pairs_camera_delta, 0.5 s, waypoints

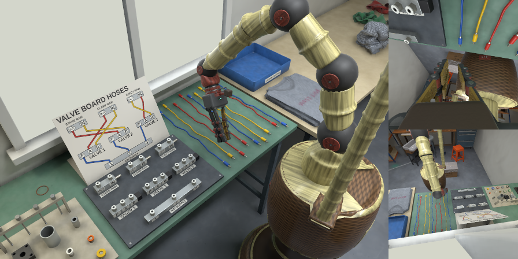R 121 27 1285, 25 96 9, 72 -25 65, 22. Base. Camera 1049, -1 -72 -69

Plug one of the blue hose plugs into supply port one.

position x=+1 y=+45 z=+43 | base forward=+0 left=+0 turn_left=+0.0
